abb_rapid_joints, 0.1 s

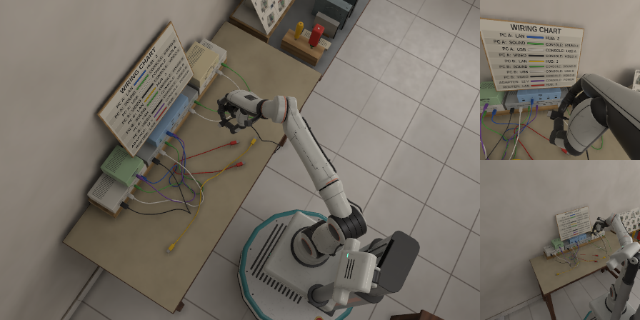R joints 29 -10 94 7 68 -17, 577 -131 323, 21 40 -89, 88 -47 0, 5, tips 25 47 154, 26 82 157, 10 64 89, -15 61 79, -32 60 72. Torso joints 375. Base. Camera 233 501 1973, 13 -31 -94, -85 -52 6
MoveAbsJ [29.1,-9.7,94.4,7.0,68.3,-17.0], vmax, fine, tool0;
g_MoveTo 4.8;
Set_thumb [24.6,46.9,154.3];
Set_index [25.5,82.4,156.8];
Set_middle [9.5,63.7,89.1];
Set_ring [-14.7,61.4,79.3];
Set_little [-31.6,59.9,72.2];
Set_torso [374.7];
Set_base [0.0,0.0,0.0];

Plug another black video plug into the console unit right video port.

MoveAbsJ [23.4,-9.0,89.6,0.4,68.5,-6.5], vmax, fine, tool0;
g_MoveTo 0.0;
Set_thumb [26.4,61.8,148.2];
Set_index [28.5,67.3,148.8];
Set_middle [9.5,63.5,88.8];
Set_ring [-15.0,61.8,78.8];
Set_little [-31.1,59.9,72.3];
